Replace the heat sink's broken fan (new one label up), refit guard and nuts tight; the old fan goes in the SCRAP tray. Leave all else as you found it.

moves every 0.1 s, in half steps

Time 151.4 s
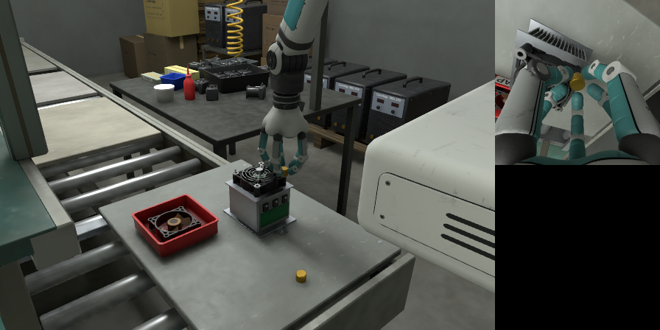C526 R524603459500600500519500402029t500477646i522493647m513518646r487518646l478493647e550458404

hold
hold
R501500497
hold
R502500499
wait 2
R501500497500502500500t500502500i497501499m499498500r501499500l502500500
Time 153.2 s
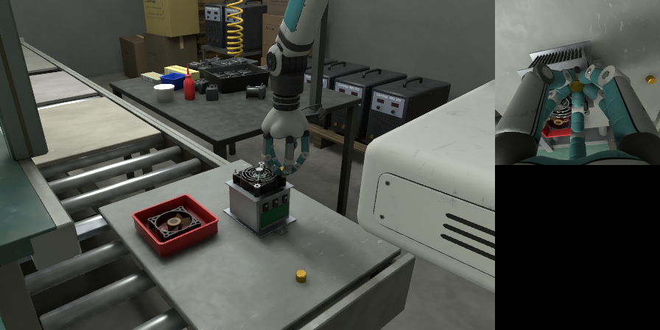C526 R524604459500600500446500416016t500483646i515495646m509512646r491513646l484495646e549459405

R502498499500604500500i489504494m493492495l512503494
R502496499500604500500
R502496499500604500500r505490494
R502498499500604500500
R502496499500604500500
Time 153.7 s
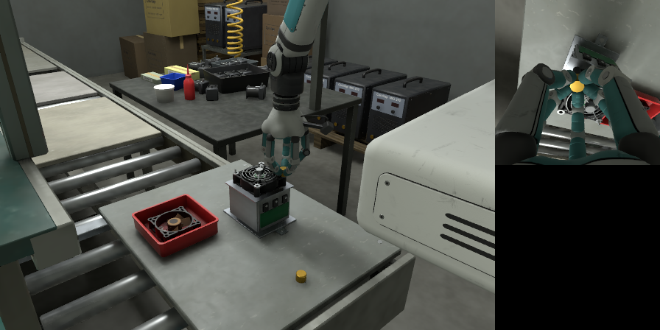C526 R524604459500600500401500488016t500484646i515496646m509512646r491513646l485495646e549459405

R502496499500604500500
R502498499500604500500
R502496499500604500500
R502496499500604500500
R502498499500604500500
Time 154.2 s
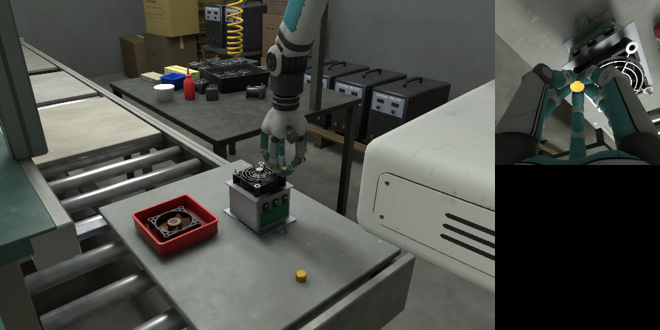C526 R524604459500600500435500576016t500484646i515496646m509512646r491513646l485495646e549459405

R501496497500604500500
R501496497500602500500
R504498499500602500500
R503496497500604500500
R501496497500604500500
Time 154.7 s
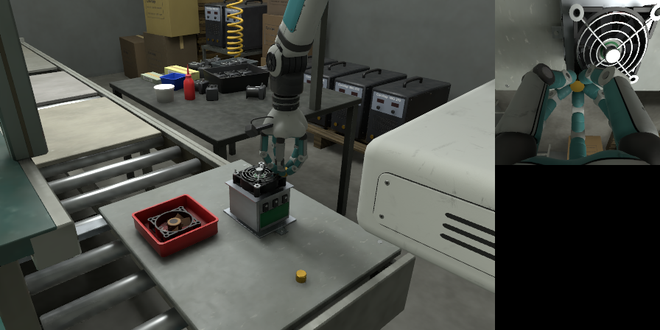C526 R524604459500600500536500593016t500484646i515496646m509512646r491513646l485495646e549459405

R501498497500604500500
R501496497500604500500i488502494m492492494
R501496497500604500500r504489495
R501496497500604500500
R501496497500604500500
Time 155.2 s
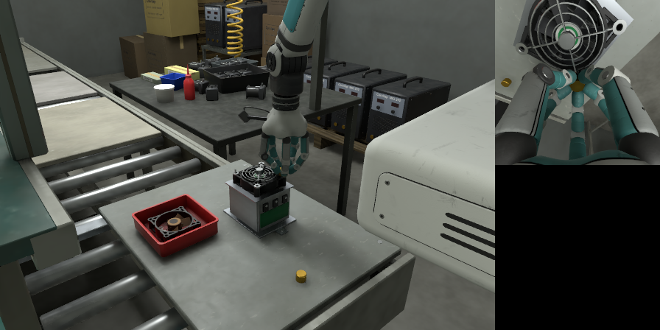C526 R524604459500600500598500522016t500484646i515495646m509512646r491513646l485495646e549459405

R501496497502604499500
R501496497502602499500
R501496497501580502500
R501496497501552502500
R501496497500538500500
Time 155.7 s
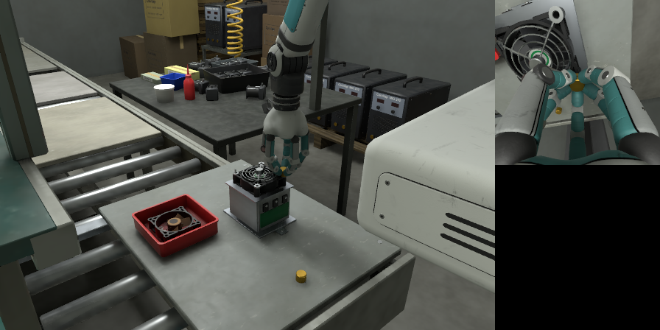C526 R524604459500600500584500446015t500484646i515495646m509512646r491513646l485495646e549459405

R499496498500534500500
R499496498500534500500
R502496499500534500500
R502496499500526500500
R499496498500512500500
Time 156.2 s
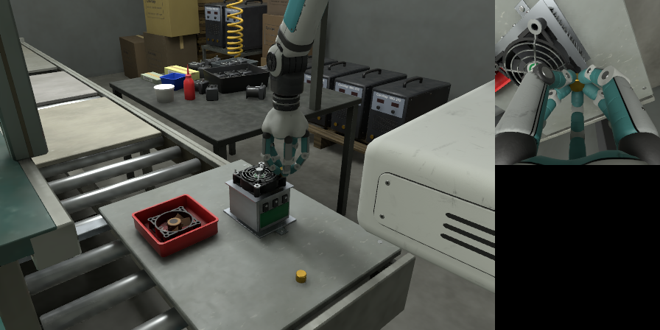C526 R524604459500600500564500423015t500484646i515495646m509512646r491513646l485494646e549459405

Ri488504493m494491494r505489493
hold
hold
Rt500504498i494502497m496496497r502495497l506502497
R502496499500496500500t500501500i500499500m499500500r500500501l500501500
R502496499500488500500t500499500m500501500l499500500
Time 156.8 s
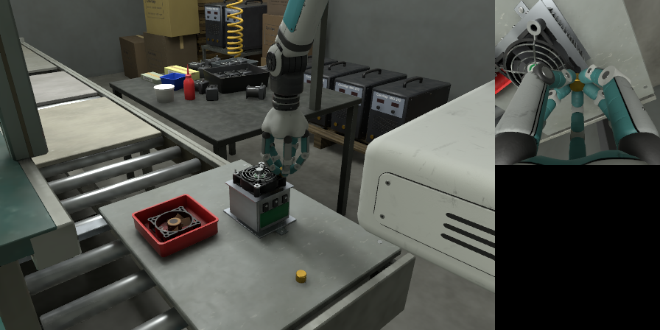C526 R524604459500600500565499424017t500483646i516495647m509513646r490514647l483494647e549459405

R501498497500480500500i501499500r500501500
R501498497501458502500t500499499m501500499r500500499l500500499
R501498497501434502500t500499499i501499499m501501499r499501499l499500499
R502496499500416500500t500496500i503499500m502503500r498503500l497499500
R502496499500404500500i503499500m502503500r498503500
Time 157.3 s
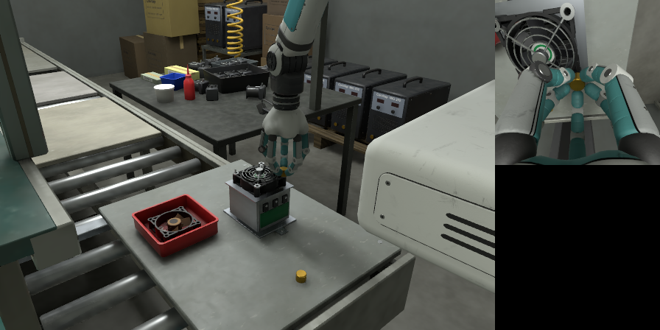C526 R524603459500600500595500470023t500480646i519494647m511516646r489515647l482494646e549458405

R500498500500398500500t500498500i503499500l497499500
R502498499500396500500m501502500r498502500l498499500
R501498497500396500500t500500501m501501500
R501498497500396500500t500499501i501500500l499500500
R502498499500396500500
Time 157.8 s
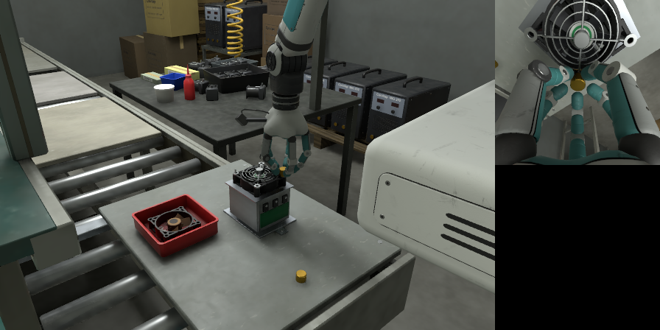C526 R524603459500600500578500563028t500478647i521493646m513518646r487518647l479493646e549458404

R502498499500396500500
R502498499500396500500
R502498499500396500500
R502498499500396500500
R501498497498396501500
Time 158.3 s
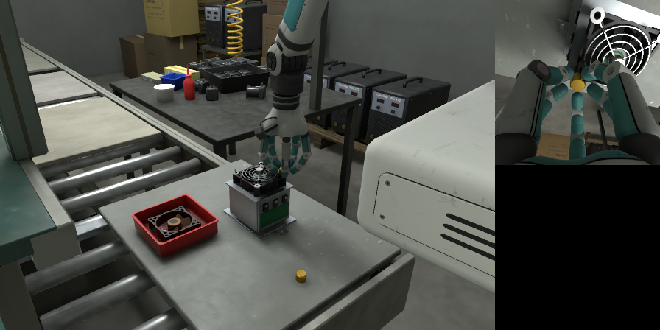C526 R524603459500600500501500600028t500478647i521493646m513518646r487518647l479493646e549458404

R501498497498396501500
R502498499500396500500
R502498499500396500500
R499498498500396500500
R500498500500396500500
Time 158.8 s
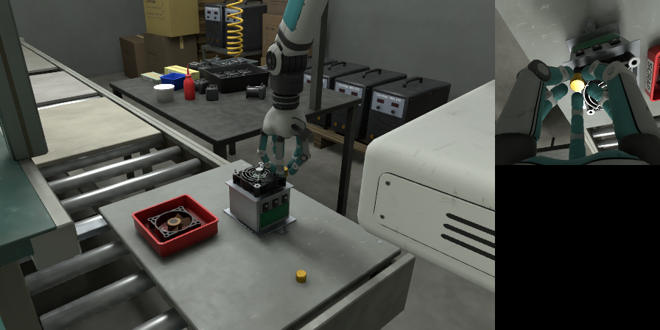C526 R524603459500600500412500547028t500478647i521493646m513518646r487518647l479493646e549458404

R502498499500396500500
R502498499500396500500
R501498497501396502500
R501498497501396502500
R502498499500396500500
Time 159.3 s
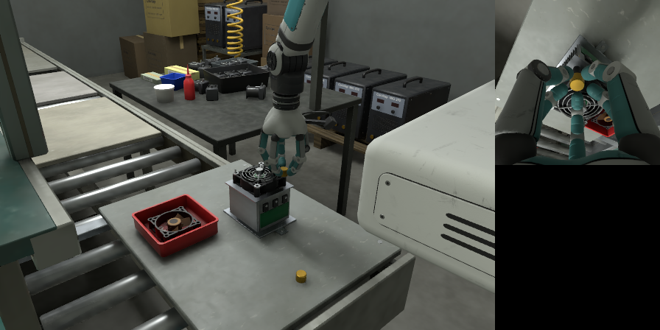C526 R524603459500600500412500453028t500478647i521493646m513518646r487518647l479493646e550458404

R502498499500396500500
R502500499500396500500
R502498499500396500500
R501498497500404500500
R501498497500440500500
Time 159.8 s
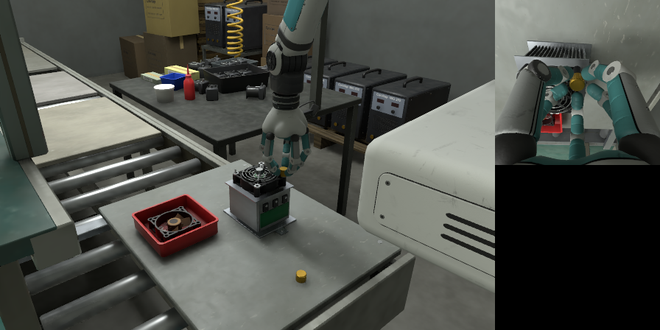C526 R524603459500600500484500401028t500478647i521493646m513518646r487518647l479493646e549458405

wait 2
R502498499500500500500
hold
Rt500502500i499500500r501499500l501500500
R502500499501502502500t500505500i496501500m498497500r503496500l504501500
R502502499501504502500t500505500
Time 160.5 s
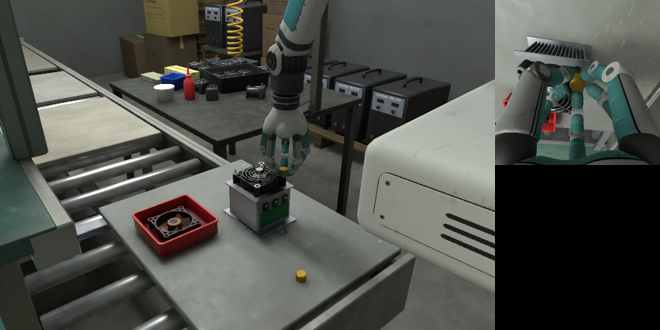C526 R524604459500600500487500401024t500481647i519494647m512517646r488516647l481493647e550459405

R501500497500506500500t500505500i495502500r503496500l504502500
R499498498500508500500t500505500i495502500m498497500r504496500l504502500
R499498498500512500500t500501500i495502500m498497501r504496500l505502500
R502498499500524500500i499500500m498497501r501499500l505502500
R501498497500548500500t500505498i495502497m498497498r503495497l504501498
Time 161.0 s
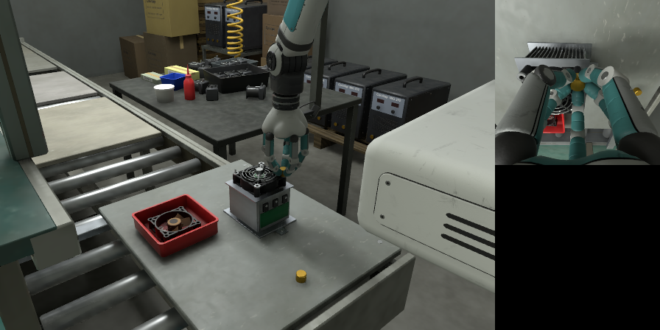C526 R524604459500600500471500404018t500483647i516494648m510514648r491514648l484495648e549459405

R502500499500572500500t500510495i488504493m494492493r507489492l511503493
R502500499500588500500t500514493i483507489m491488490r510484489l516504489
R501498497500598500500t500514492i482507489m490487490r510484489l517504489
R501498497500600500500r510483488l517504489
R501498497500602500500i482508489
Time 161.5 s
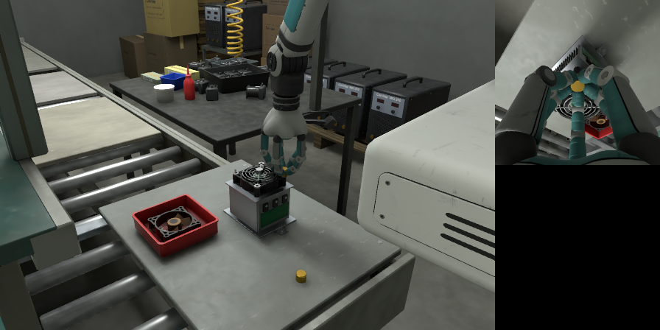C526 R524604459500600500408500460015t500485647i515494646m510513646r492513647l486495646e549459405

R501498497500602500500i483508489
R501496497500602500500
R501496497500602500500
R501498497500602500500
R501496497500602500500
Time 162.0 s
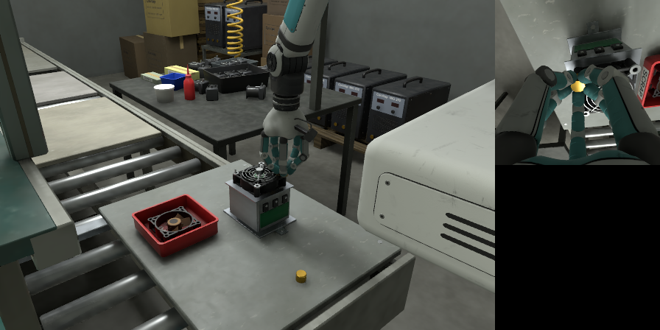C526 R524604459500600500411500545015t500485647i515494646m509513646r492513647l486495646e549459405

R501496497500602500500i483508489r509482489
R499498498500602500500
R499496498500602500500
R502496499500602500500
R502498499501602502500
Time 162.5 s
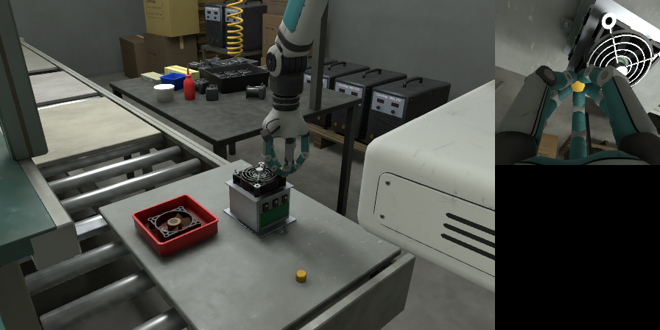C526 R524604459500600500495500600015t500485647i514493646m511512646r493514647l486496646e549459405

R500496500501602502500i484510489r507481488l516504490
R500496500500602500500
R500498500500602500500i484512489m487489491r505479488l517501491
R502496499500602500500l518498491
R502496499500590500500i486513490m485493492r504478488l519495491
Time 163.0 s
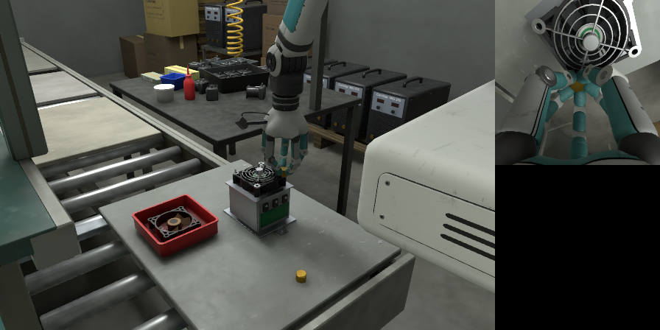C526 R524604459500600500578500563015t500485647i513493646m512509645r493514647l484500646e549459405

R502498499500574500500i486514490m484494492r504478488l519493490
R501496497500552500500
R503498497500532500500i486509491r509481488l520498489
R503498497503524501500i485505491m490490491r512483487l518505489
R503496497500524500500i485501491m492488491r516488488l515510490
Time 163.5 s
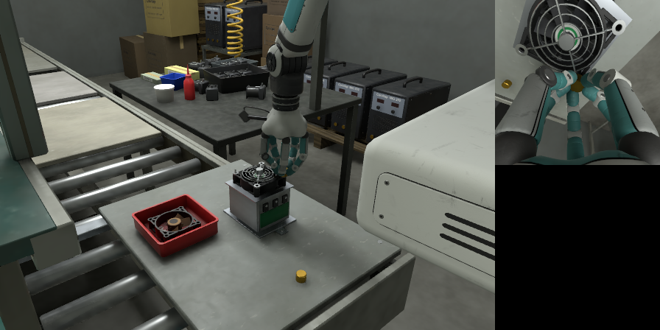C526 R524604459500600500596500528015t500485647i515501646m507514645r486508646l487490646e549459405

R503496497500524500500i484499491m492487491r517489488l514511490
R503496497500526500500
R501496497500542500500i483499490r517488488l515510490
R502498499500558500500
R502498499500566500500
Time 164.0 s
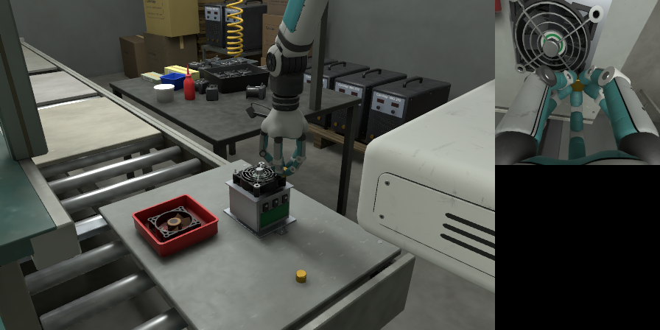C526 R524604459500600500600500494015t500485647i515496646m511512646r490511647l486495646e549459405

R502496499500566500500i482503490m487490491r515486488l516506490
R502496499500550500500m485491491r513485488l516504490
R502498499500532500500i483507490m483492491l517502490
R504498499500526500500i484508490m482493490r510482488
R504496499500524500500
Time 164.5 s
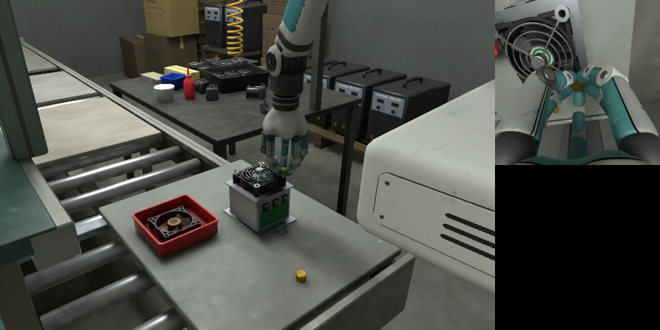C526 R524604459500600500589500454015t500485646i514493646m512511646r493514647l485496646e549459405

R504498499500522500500
R502498499500526500500i485510490m487489490l517502490
R502496499500542500500
R502498499502554499500m489488491r509482488
R504498499502540499500
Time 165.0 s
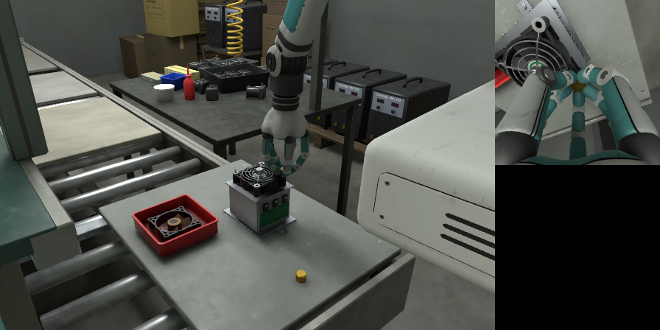C526 R524604459500600500565500424015t500485646i514493646m508514646r492514647l486496646e549459405

hold
Ri485511490r509481488
hold
Rt500510495i488507493m492491493r507485491l513502493
Rt500503498i496503498m497497498r502495497l504501498
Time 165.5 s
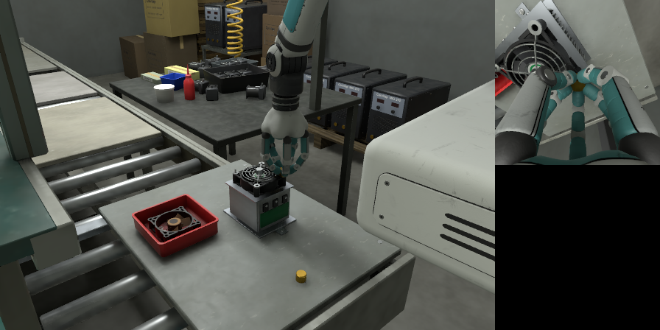C526 R524604459500600500563500422016t500484647i515493647m509514646r492514647l485495646e549459405

Rt500499500i500499500m500501500r500501500l499500500
R502498499
Ri501500500m500501500r500501500
Rt500500499i501500499m501501499l500500499
Rt500497499i503500499m502502499r499502499l498499499
Rt500494499i506499499m504504500r496504499l495498499
Rt500494500i505500500l495497500
Rt500497500m503502501r497502500l497498501
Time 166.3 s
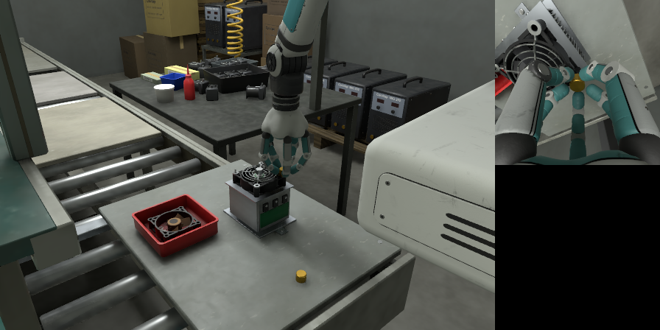C526 R524604459500600500563500422027t500478646i520492646m512518646r488518646l480494645e549459405

Ri502501501m501500501
R501498497l500500501
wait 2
R502474499500498500500t500498500i502500500m502502500r498502500l498500500
R502452495500494500500t500497500i503499500m502503500l497499500
R503450486500476500500r498502500
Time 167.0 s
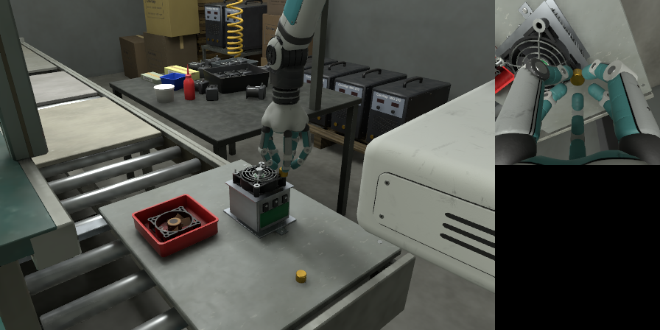C526 R524599459500600500565500424032t500476646i523493647m514520646r486520646l477493647e550455403

R504464473498452501500
R505480455498428501500
R506496439500410500500
R508510430500402500500
R509522425500402500500
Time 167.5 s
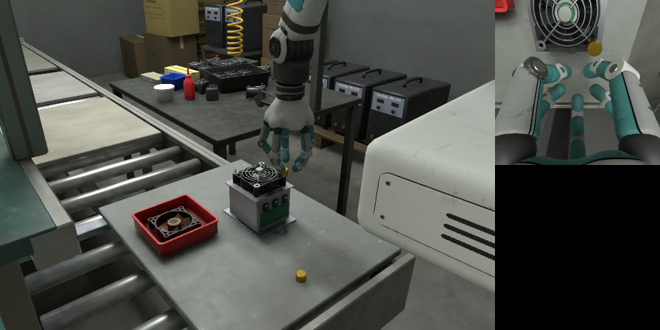C526 R525595446500600500599500483035t500474646i525492647m515521647r485521646l476492647e550447397

R509530425500402500500
R510532427500400500500
R510536427500400500500
R508538430498400501500
R509540432498400501500
